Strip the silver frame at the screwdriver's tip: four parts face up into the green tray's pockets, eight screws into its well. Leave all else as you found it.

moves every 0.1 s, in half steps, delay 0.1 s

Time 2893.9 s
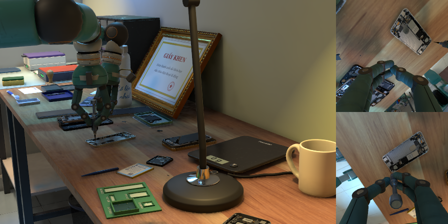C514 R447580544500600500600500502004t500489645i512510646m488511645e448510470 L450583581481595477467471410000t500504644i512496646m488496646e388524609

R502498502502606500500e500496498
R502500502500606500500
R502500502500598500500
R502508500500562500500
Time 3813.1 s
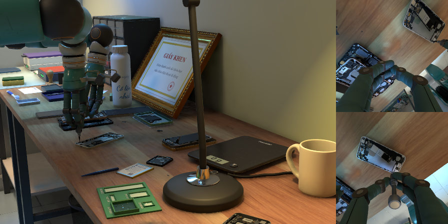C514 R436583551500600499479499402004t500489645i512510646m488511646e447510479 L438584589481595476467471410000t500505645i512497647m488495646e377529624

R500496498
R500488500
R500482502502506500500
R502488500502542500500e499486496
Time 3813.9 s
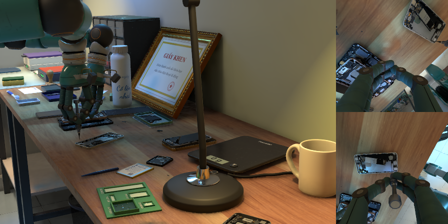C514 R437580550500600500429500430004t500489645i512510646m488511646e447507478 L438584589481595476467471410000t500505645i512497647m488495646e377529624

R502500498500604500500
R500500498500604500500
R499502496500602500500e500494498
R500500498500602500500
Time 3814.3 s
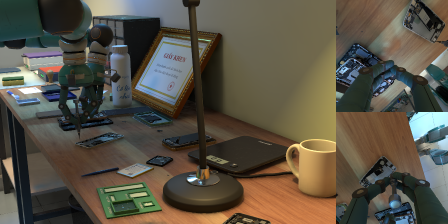C514 R437580550500600499400500508004t500489645i512510646m488511646e447506478 L438584589481595476467471410000t500505645i512497647m488495646e377529624

R500498498500602500500
R497500496500604500500
R497500496500604500500e500492498
R498500498500602500500
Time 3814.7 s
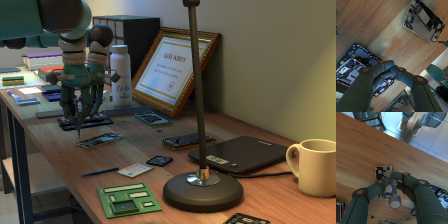C514 R436580549500600499426500568004t500489645i512510646m488511646e447506477 L438584589481595476467471410000t500505645i512497647m488495646e377529624

R498500500502602500500
R496500501502602500500
R498500500500596500500e498490502
R498498500500562500500
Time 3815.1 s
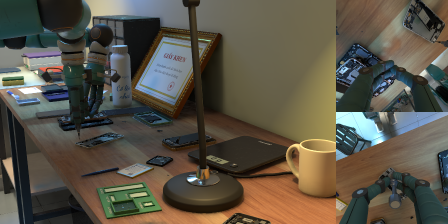C514 R436580549500600500500500600004t500489645i512510646m488511646e447504477 L438584589481595476467471410000t500505645i512497647m488495646e377529624

hold
hold
hold
R500500500500544500500
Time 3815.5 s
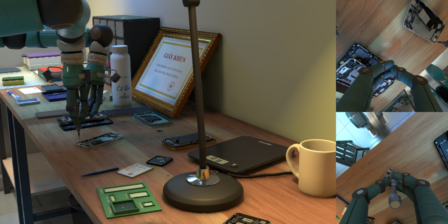C514 R436580549500600500510500599004t500489645i512510646m488511646e446504477 L438584589481595476467471410000t500505645i512497647m488495646e377529624

R498500502500586500500
R496500503500604500500
R498500502500606500500e499492504
R498500502500606500500
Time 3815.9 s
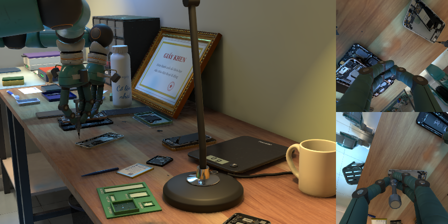C514 R435580550500600500572500570004t500489645i512510646m488511646e446503478 L438584589481595476467471410000t500505645i512497647m488495646e377529624

R499500504500606500500
R501500504500606500500e498490502
R500500502500606500500
R500498502500606500500
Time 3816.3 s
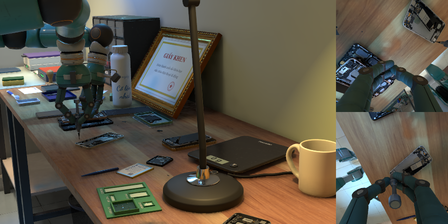C514 R435580550500600500600500509004t500489645i512510646m488511646e446502479 L438584589481595476467471410000t500505645i512497647m488495646e377529624

R500500502500606500500
R503500504500606500500e498492502
R503500504500600498500
R502504502500562498500
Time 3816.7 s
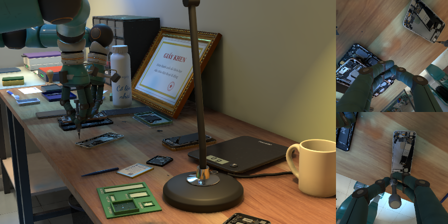C514 R436580551500600500577500436004t500489645i512510646m488511646e446501480 L438584589481595476467471410000t500505645i512497647m488495646e377529624

R500512500500524500500
R500512500
R500508500
R500506500
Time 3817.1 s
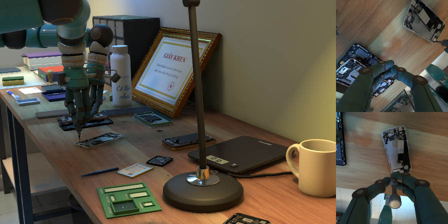C514 R436582551500600499563500423004t500489645i512510646m488511646e446502480 L438584589481595476467471410000t500505645i512497647m488495646e377529624

R500506500
hold
R500504498
hold
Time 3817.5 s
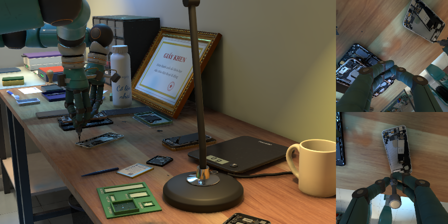C514 R436583551500600500564500423004t500489645i512510646m488511646e446502480 L438584589481595476467471410000t500505645i512497647m488495646e377529624

hold
hold
hold
R502500500
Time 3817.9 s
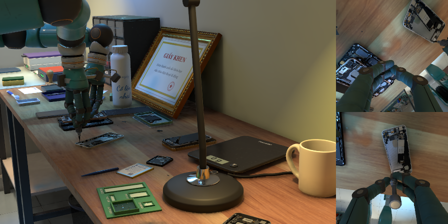C514 R436583551500600500564500423004t500489645i512510646m488511646e446502480 L438584589481595476467471410000t500505645i512497647m488495646e377529624

R500496500
R500494500
R500496500
R500500500
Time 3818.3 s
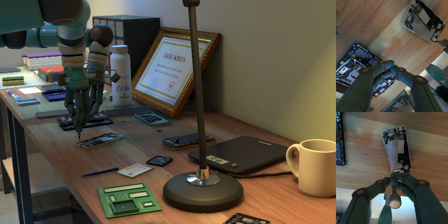C514 R436582551500600499564500423004t500489645i512510646m488511646e446502480 L438584589481595476467471410000t500505645i512497647m488495646e377529624

R500504500
R500504500
R500504500
R500504500
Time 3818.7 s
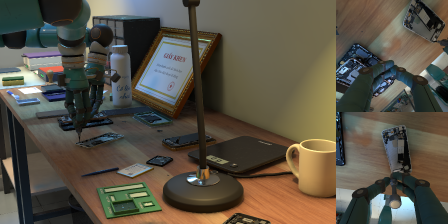C514 R436582551500600499564500423004t500489645i512510646m488511646e446502480 L438584589481595476467471410000t500505645i512497647m488495646e377529624

hold
hold
R500504498
hold
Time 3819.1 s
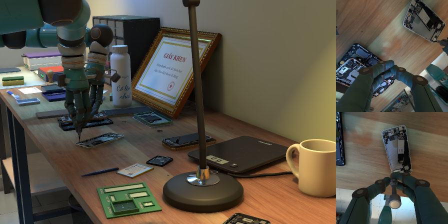C514 R436583551500600500564500423004t500489645i512510646m488511646e446502480 L438584589481595476467471410000t500505645i512497647m488495646e377529624

hold
hold
hold
hold
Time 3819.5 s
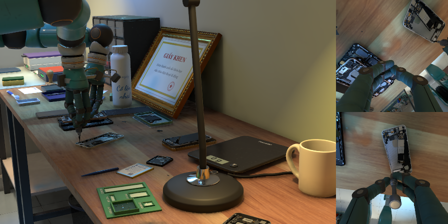C514 R436583551500600500564500423004t500489645i512510646m488511646e446502480 L438584589481595476467471410000t500505645i512497647m488495646e377529624

hold
hold
hold
R500500500
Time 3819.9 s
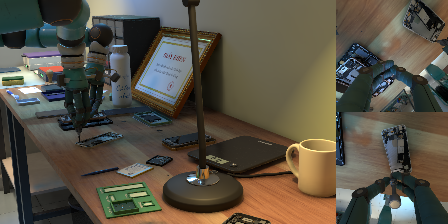C514 R436583551500600500564500423004t500489645i512510646m488511646e446502480 L438584589481595476467471410000t500505645i512497647m488495646e377529624

R500496500
R500496500
hold
R500500498
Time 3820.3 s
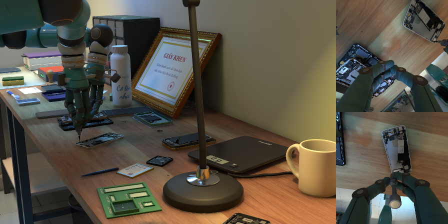C514 R436582551500600499564500423004t500489645i512510646m488511646e446502480 L438584589481595476467471410000t500505645i512497647m488495646e377529624

R502502500
R502504500
R500504500
R498504500
hold
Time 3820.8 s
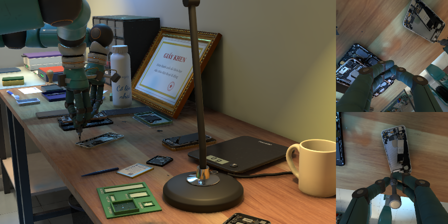C514 R436583551500600499564500423004t500489645i512510646m488511646e446502480 L438584589481595476467471410000t500505645i512497647m488495646e377529624

R500504500
hold
hold
hold
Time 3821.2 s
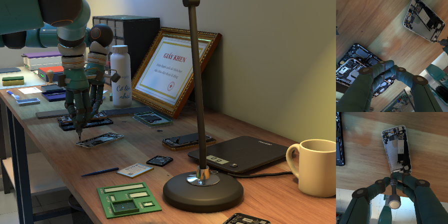C514 R436583551500600500564500423004t500489645i512510646m488511646e446503480 L438584589481595476467471410000t500505645i512497647m488495646e377529624

hold
hold
R500500498
R500496498
R500496500
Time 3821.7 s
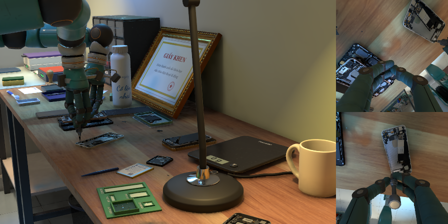C514 R436582550500600499564500423004t500489645i512510646m488511646e446502480 L438584589481595476467471410000t500505645i512497647m488495646e377529624

hold
hold
R500502500
R500504500
R500506500
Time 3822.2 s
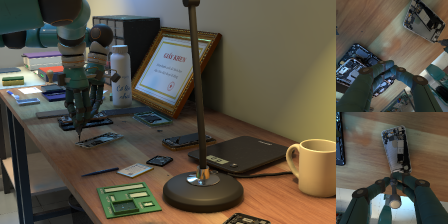C514 R436582551500600499564500423004t500489645i512510646m488511646e446502480 L438584589481595476467471410000t500505645i512497647m488495646e377529624

R500504500
R500504500
hold
hold
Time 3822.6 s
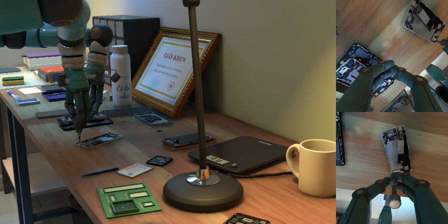C514 R436583551500600500564500423004t500489645i512510646m488511646e446503480 L438584589481595476467471410000t500505645i512497647m488495646e377529624

hold
hold
hold
hold
R500500498
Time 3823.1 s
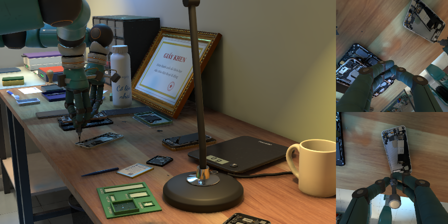C514 R436583551500600500564500423004t500489645i512510646m488511646e446503480 L438584589481595476467471410000t500505645i512497647m488495646e377529624

R500496498
R500496500
hold
R498498500
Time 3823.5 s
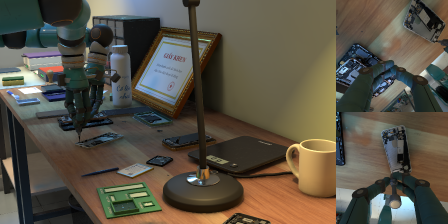C514 R436582551500600499564500423004t500489645i512510646m488511646e446502480 L438584589481595476467471410000t500505645i512497647m488495646e377529624

hold
R500502498
hold
R500504500
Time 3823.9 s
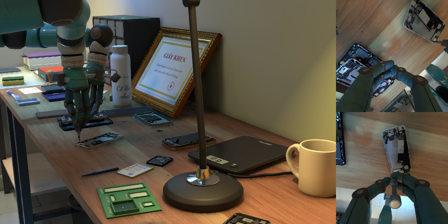C514 R435582550500600499564500423004t500489645i512510646m488511646e446502480 L438584589481595476467471410000t500505645i512497647m488495646e377529624

R500504500
R500504500
R500506500
hold
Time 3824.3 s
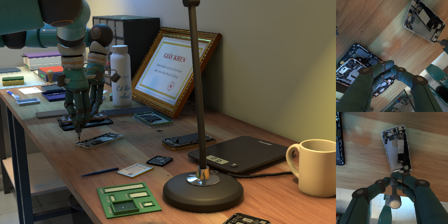C514 R436583550500600500564500423004t500489645i512510646m488511646e446503480 L438584589481595476467471410000t500505645i512497647m488495646e377529624

hold
hold
hold
R498504498500468500500e500498500
